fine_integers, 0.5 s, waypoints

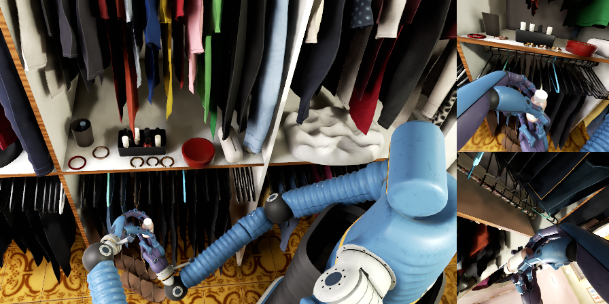R 653 318 787, 32 -4 95, 94 -12 -32, 34, tips 14 18 145, 24 67 143, 5 67 143, -9 35 57. L 654 318 829, -33 -72 -62, -90 43 -2, 52, tips 14 -8 144, 24 -75 142, 6 -75 142, -9 -31 71. Camera 115 751 2058, 34 -55 -77, -79 -61 9
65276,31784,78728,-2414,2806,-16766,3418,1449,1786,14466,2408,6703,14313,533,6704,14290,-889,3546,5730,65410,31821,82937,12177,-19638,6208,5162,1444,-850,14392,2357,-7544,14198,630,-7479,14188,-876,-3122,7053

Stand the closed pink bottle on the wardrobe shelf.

65271,31783,78693,-2397,2801,-16768,1894,1575,3935,14432,2139,5176,13789,605,5317,13705,-884,3462,5784,65152,31247,82810,12163,-19620,6208,5266,1469,-802,14377,2356,-7416,14197,630,-7347,14195,-875,-3158,7052
